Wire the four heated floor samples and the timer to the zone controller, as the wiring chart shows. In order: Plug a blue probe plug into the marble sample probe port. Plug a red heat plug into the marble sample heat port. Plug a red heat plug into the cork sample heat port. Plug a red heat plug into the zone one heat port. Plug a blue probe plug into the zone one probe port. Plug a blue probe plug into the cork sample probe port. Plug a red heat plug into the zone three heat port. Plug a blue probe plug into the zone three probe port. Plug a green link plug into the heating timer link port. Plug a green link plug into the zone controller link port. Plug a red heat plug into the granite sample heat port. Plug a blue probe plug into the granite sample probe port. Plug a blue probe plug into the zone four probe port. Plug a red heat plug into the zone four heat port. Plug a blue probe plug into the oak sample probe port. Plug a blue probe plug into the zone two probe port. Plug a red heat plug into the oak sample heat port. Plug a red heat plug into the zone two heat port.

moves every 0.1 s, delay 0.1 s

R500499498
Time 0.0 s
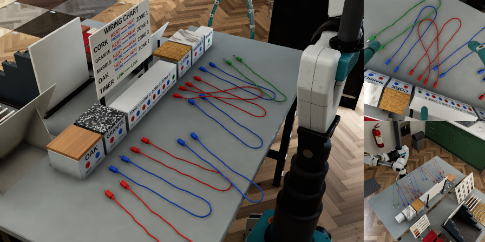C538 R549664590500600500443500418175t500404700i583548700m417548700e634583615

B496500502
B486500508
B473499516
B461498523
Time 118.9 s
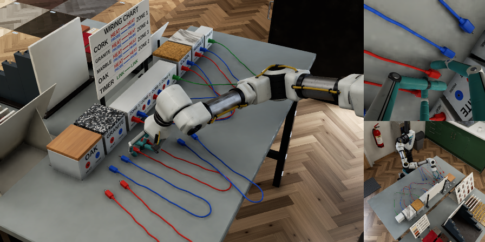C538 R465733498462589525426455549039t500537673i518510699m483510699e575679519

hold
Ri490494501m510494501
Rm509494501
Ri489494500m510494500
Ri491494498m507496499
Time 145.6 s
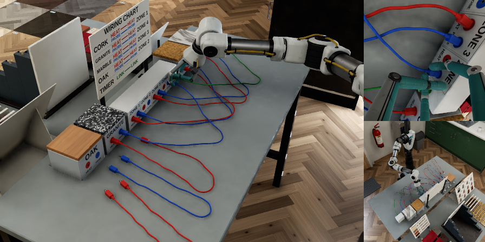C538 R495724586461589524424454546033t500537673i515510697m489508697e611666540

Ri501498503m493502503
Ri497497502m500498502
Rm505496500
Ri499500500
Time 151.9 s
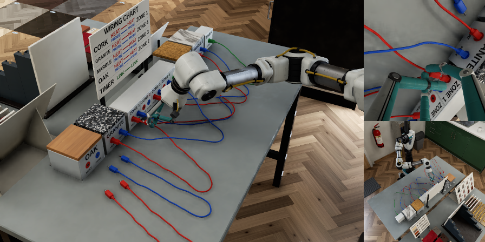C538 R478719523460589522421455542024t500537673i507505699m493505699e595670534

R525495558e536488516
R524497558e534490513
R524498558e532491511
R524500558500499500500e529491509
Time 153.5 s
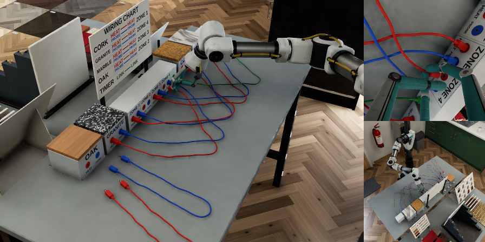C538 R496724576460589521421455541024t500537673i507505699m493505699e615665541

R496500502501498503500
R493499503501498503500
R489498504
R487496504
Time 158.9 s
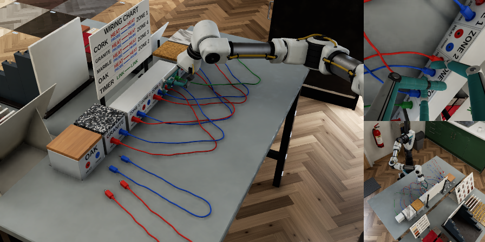C538 R486716560458588522422452541038t500537673i517510700m483510700e606666539

R476490441500502500500e469502490
R476491441500503500500e467502488
R477494441500503499500
R477495441500503499500
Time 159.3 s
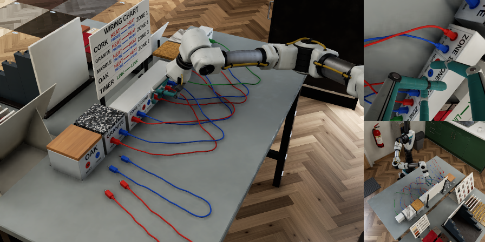C538 R478714542459588523423453543038t500537673i517510700m483510700e598667536

R477498440
R476499440499502500500
R476500441499503500500e463505477
R476501441500503500500e462503474
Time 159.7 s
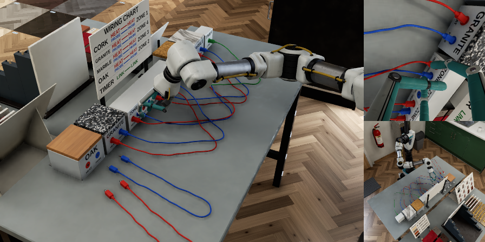C538 R469713519460589524424454546038t500537673i517510700m483510700e581669527

R476502441500503500500e462503472
R477503440
R477504441500502500500
R477505442500503500500
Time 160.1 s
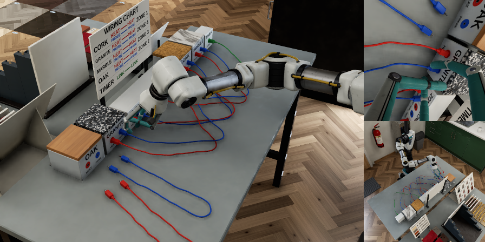C538 R460715499461589525425454548038t500537673i517510700m483510700e568671517

R478505445
R480505450500502500500e471500466
R485503460
R489501472500501500500
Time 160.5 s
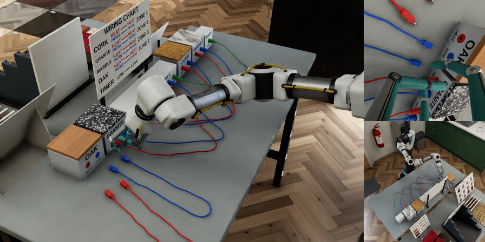C538 R452717481463589526427454550038t500537673i517510700m483510700e557671505

R495501484
hold
hold
hold
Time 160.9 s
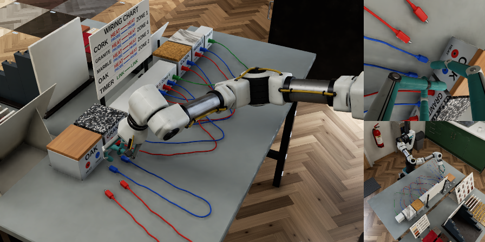C538 R450717476463589526427455551038t500537673i517510700m483510700e555671502

R501505498
R501513498
R501522499
R500527499
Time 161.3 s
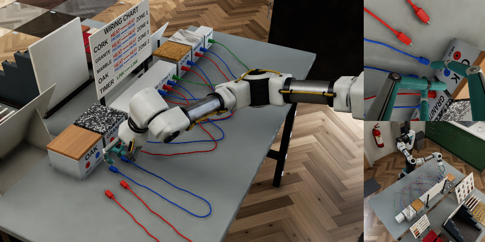C538 R450721475463589526427455551038t500537673i517510700m483510700e555673502

R500526499
R500523498
R501518499
R501515498
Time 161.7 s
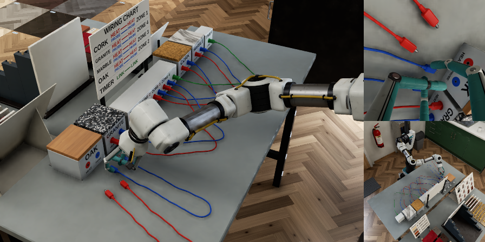C538 R450730475463589526427455551038t500537673i517510700m483510700e557678501

R501508499
R501503499
hold
hold
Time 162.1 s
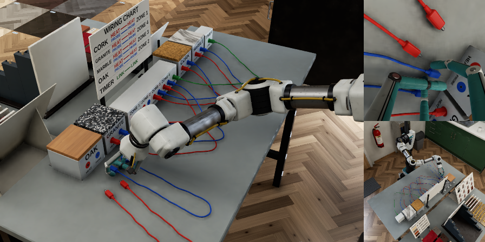C538 R450733476463589526427454551038t500537673i517510700m483510700e557679500

hold
Ri490494500m511494500
hold
Ri490494500m510494500
Ri494496500m506496500
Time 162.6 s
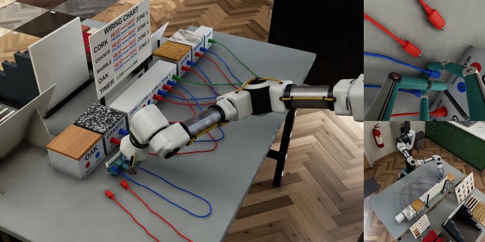C538 R450733476463589526427454551026t500537673i509505700m491505700e557679500

Ri492495499m508495499
Ri490494497m510494497
Ri488494496m512493495
Ri486494494m512494494
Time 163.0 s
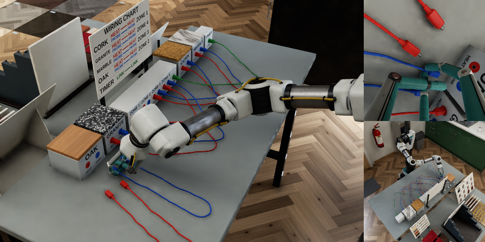C538 R450732476462589526427454551023t500537673i508503701m492504701e557679500

Ri487496494m512496494
Ri487498494m512498494
Ri486500494m514499494
Ri485501494m516501494
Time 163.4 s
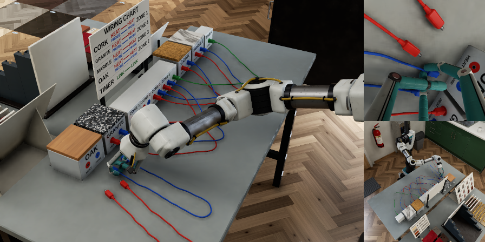C538 R450732476463589526427454551022t500537673i507502699m492502699e557679500

Ri484502495m517501495
R500498499
R500491499
R500482499e497490503
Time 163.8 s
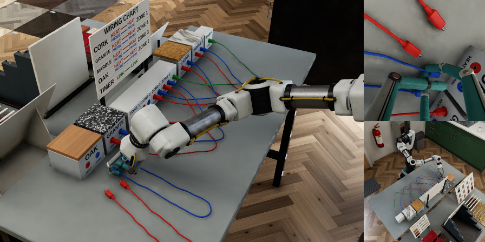C538 R450732476463589526427455551023t500537673i507505700m493505700e557679500

R500470500500498500500e498484507
R500465503500495500500
R500475506500491500500
R498491509500489500500
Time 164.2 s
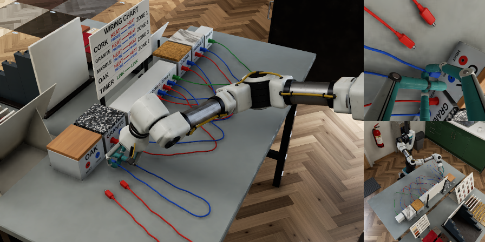C538 R450722476461589524424454547024t500537673i507505700m493505700e557674503

R494503509500491500500
R490506508
R491504504
hold
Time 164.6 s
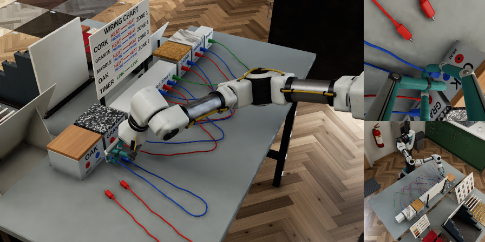C538 R447724479460589521421455541024t500537673i507505700m493505700e558673505

hold
hold
R498499501501500501500
R494500503501500502500
R492500504
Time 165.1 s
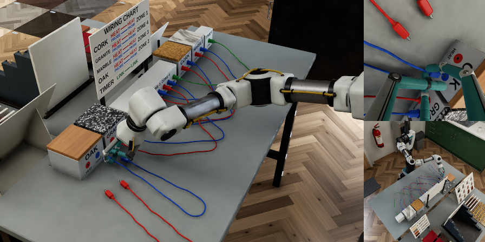C538 R446724480459589521421454541024t500537673i507505700m493505700e557674504

R492500503
R494499501
hold
hold
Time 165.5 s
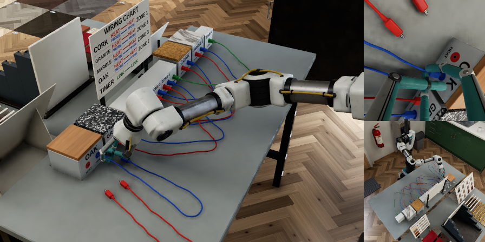C538 R443725481458588521422453541023t500537673i507505700m493505700e556673503

hold
R496497503
R493496505
R490496507
R488496508501500501500
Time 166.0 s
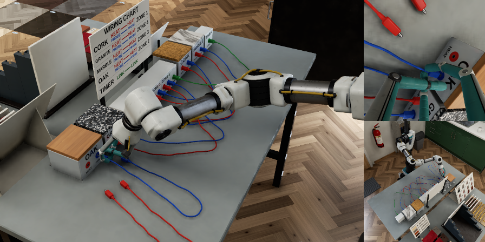C538 R442724482458588521421453540022t500537673i507503699m493502699e556673502

R488496508
R487496508i497506502m502506502
Ri495513503m503514503
Ri497516504m501517504
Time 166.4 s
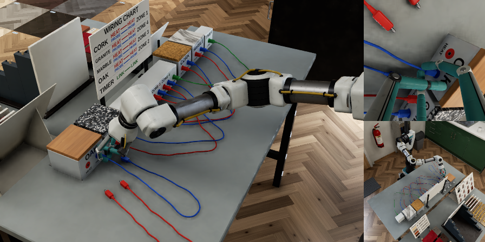C538 R440724483458588522421453540023t500537673i507496698m493495698e554672501

R495498504i500517504m500518504
Ri502519504m498519504
Ri504520504m497519504
R495499504
R498500502
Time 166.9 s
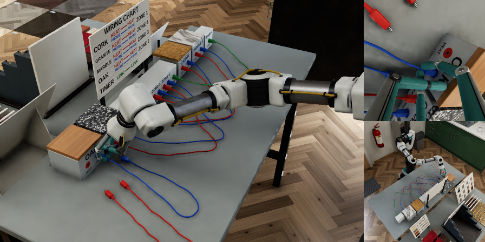C538 R439723484459589521421454540024t500537673i508495699m492495699e554672500

R502500499
R505501497e504500506
R505501497e504500505
R503500498
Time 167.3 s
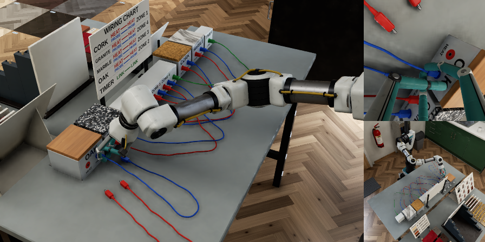C538 R441724482458588522421453540024t500537673i508504701m491504701e555672502

Ri496499497m506499497
Ri494496495m509496495
Ri493494495m510494495
Ri490493495m511494495
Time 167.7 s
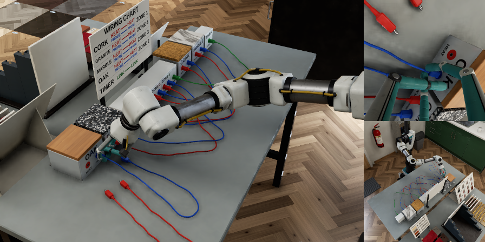C538 R441724483458588522422452540023t500537673i508503699m493503699e555672502

Ri488494496m512495495
Ri486495497m514496496
Ri507506498m493506498
Ri507506498m494507498
Rm494507498
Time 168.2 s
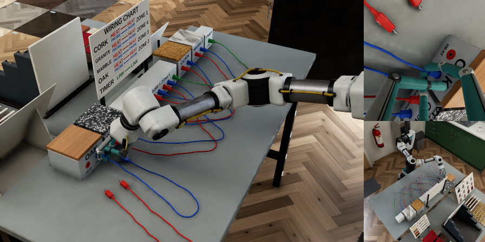C538 R441724483458588522422452540028t500537673i511506697m490506697e555672502

Ri510505501m491506501
Ri505503502m494502502
Ri503502502m497500502
Ri499500501
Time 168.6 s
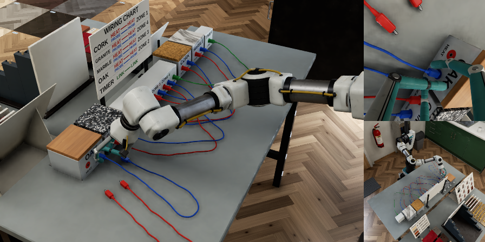C538 R441724483458588522422452540040t500537673i519510698m482511699e556672502

hold
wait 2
R504493497
R509487497500501500500
R519482500500503499500
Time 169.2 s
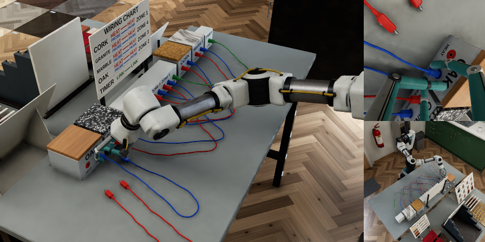C538 R442723482458588522422452540039t500537673i518510699m483510699e556672503

R528483504499506499500
R533486508499508499500
R534491510499509499500
R529494509500507498500
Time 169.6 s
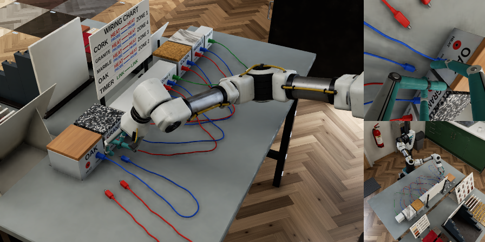C538 R452718485460588524425453547039t500537673i518510699m483510699e561672509

R522496507500506498500
R513497503
hold
hold
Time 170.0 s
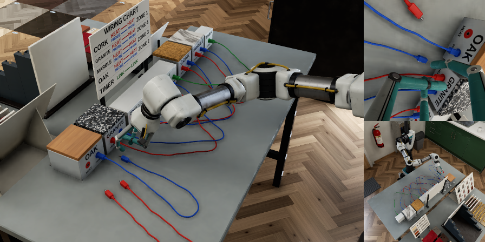C538 R458717487463589526427454551039t500537673i518510699m483510699e563673511

hold
hold
R500506499
R500514499
R501523499e504509501
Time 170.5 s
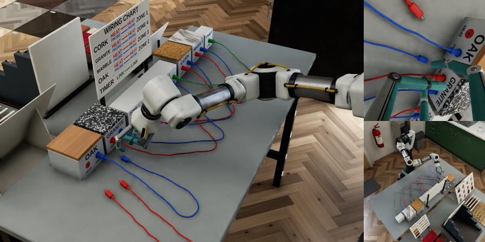C538 R458719487463589526427455551039t500537673i518510699m483510699e563674511

R500527499e505510501
R501526499
R501523499
R501518499
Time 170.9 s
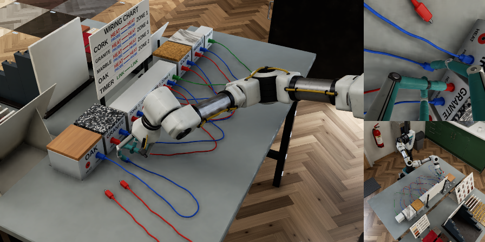C538 R458729487463589526427455551039t500537673i518510699m483510699e565677511

R500514499
R501509498
hold
hold
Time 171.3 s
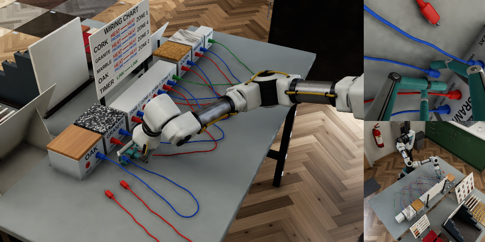C538 R458733487463589526427455551039t500537673i518510699m483510699e565679511

hold
Ri490495501m510495501
hold
Ri490495500m510494500
Ri492495499m509494499
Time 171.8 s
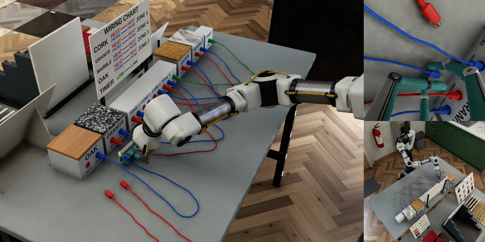C538 R458733487463589526427455551027t500537673i510506700m490506700e565679511

Ri490494498m511492497
Ri488493498m513491496
Ri487493496m514490494
Ri485494495m515491493
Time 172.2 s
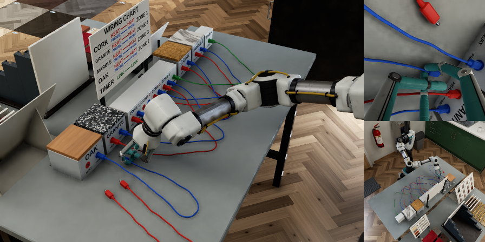C538 R458732487463589526427454551023t500537673i507503701m492503701e565679511

Ri485496493m515494493
Ri486499494m515498494
Ri487501495m516501494
Ri486503495m517502494
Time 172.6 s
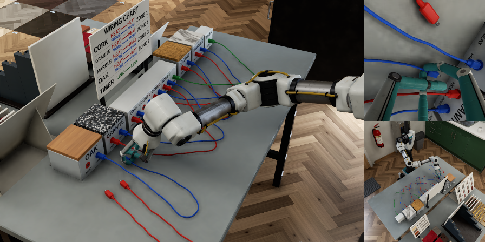C538 R458732487463589526427454551022t500537673i507502700m493501700e565679511

Ri485504494m518504494
R500499499
R500491499
R501480500
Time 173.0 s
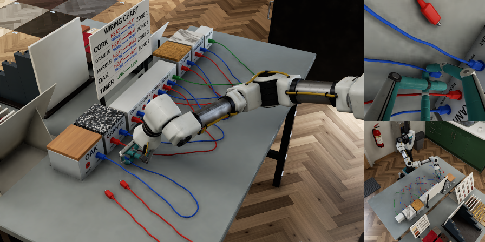C538 R458733487463589526427455551025t500537673i508507700m495507700e565679511

R504469507500499500500
R509463517500498500500
R516467533500497500500e520483526
R522474545500497500500e530485532
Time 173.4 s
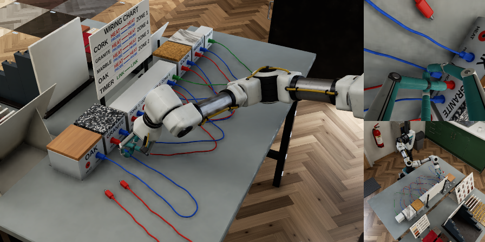C538 R459724490463589526426455550026t500537673i509508700m495507700e566676513

R525484553500497500500e537489534
R526491556500497500500e540493532
R527496556500497500500e541494530
R527497556500497500500
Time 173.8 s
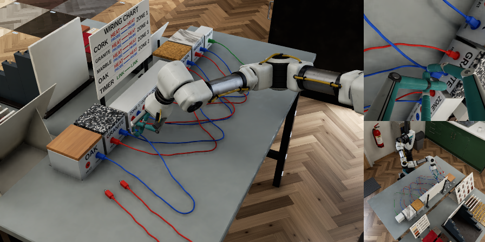C538 R467718507461589524425454547026t500537673i509508700m495507700e578672524

R527499556500496500500
R527499557
R526502556500497500500
R525505553500497500500
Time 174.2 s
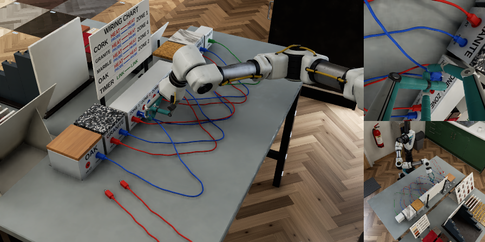C538 R476718527460589523423454544026t500537673i509508700m495507700e592670533

R521510547500497500500e531495512
R516513541e524496509
R507513530501498500500
R498510519
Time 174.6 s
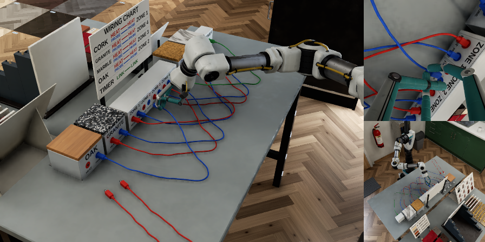C538 R484722546460589521421455542026t500537673i509508700m495507700e605668538

R495505509
hold
R500499500
hold
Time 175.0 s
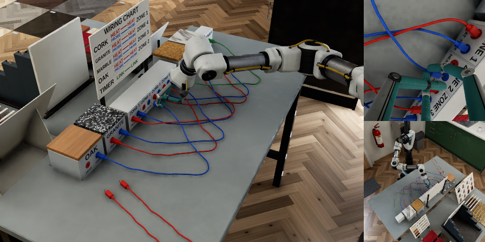C538 R483724550459589521421454541026t500537673i509508700m495507700e604668538

hold
R500499500500498500500
R500500500500496501500
R500500502501495501500
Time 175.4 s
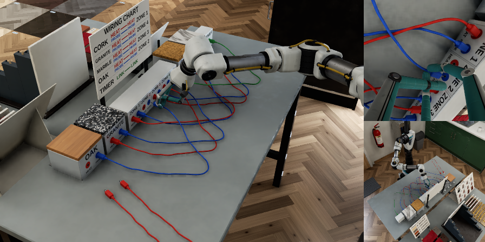C538 R483724550459589521420454540026t500537673i509508700m495507700e604668538

R500500502501495502500
R496499503501496501500
R492498504
R488497503
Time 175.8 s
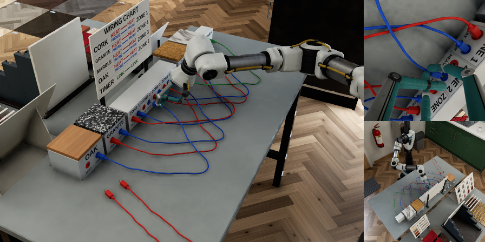C538 R482725552457588519419453535026t500537673i509508700m495507700e604669538

R488496503
R487495503
R486495504
R486496505500500501500
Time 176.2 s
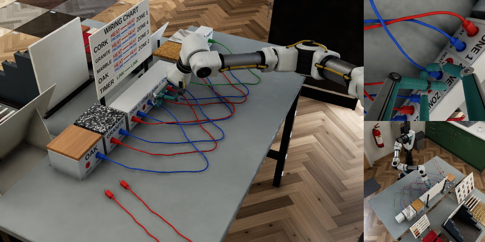C538 R478724553457589519419454535021t500537673i509502698m495501698e600669537

R485496505i496501502m499503502
R488496504i492505503m499509504
Ri487510502m499518505
Ri490512502m497519505
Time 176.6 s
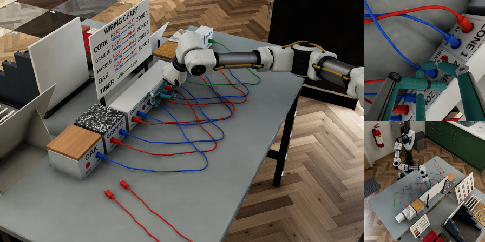C538 R476723554457589518419454535024t500537673i507495700m492494699e598668536

R495499502i493514502m496520505
Ri496515501m495521504
R495499503
R498500501
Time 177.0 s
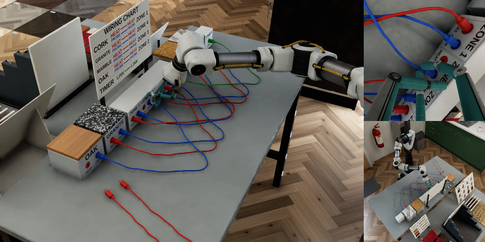C538 R476723554458589518418454535024t500537673i506496700m491495700e597668536

R502500499
R505500498
R505500497
R503499498
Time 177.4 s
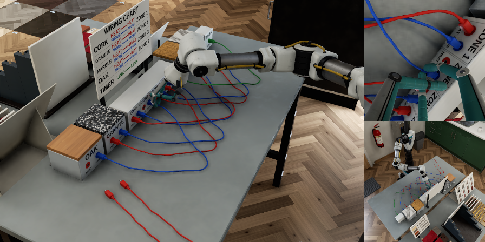C538 R477724553457589518419454535023t500537673i506503701m490502701e599669536

R501499499i500499497m508501497
Ri502497497m513498495
Ri503495497m516497494
Ri498495497m517497494
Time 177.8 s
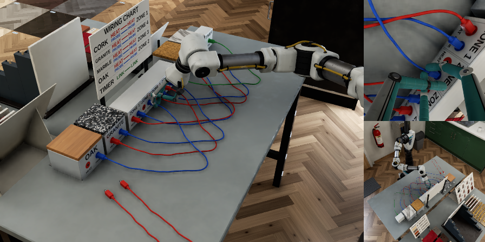C538 R478724553457588519419453535023t500537673i509504699m494503699e601669537

Ri508503498m499505497
Ri507505498m494507498
Ri507507498m493506498
Ri504505501m488507501
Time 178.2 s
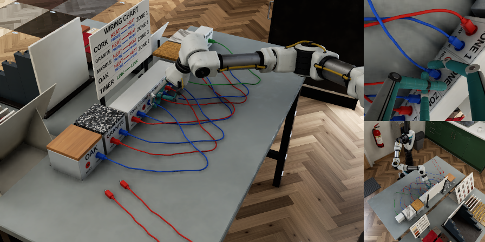C538 R478724553457588519419453535030t500537673i517506697m493505696e601669537

Ri501501502m483509504
Ri499499503m481509505
Ri498499501m494502503
Ri498500501m505497501
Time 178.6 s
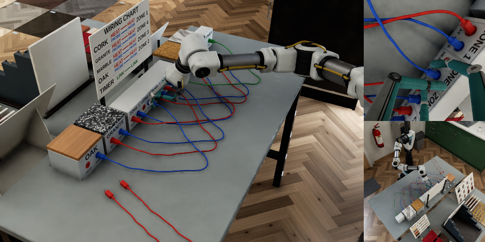C538 R478724553456588519419453535045t500537673i518508699m475514700e601669537

Ri499501500m513493499
Rm509495499
Rm503498499
Rm498501500
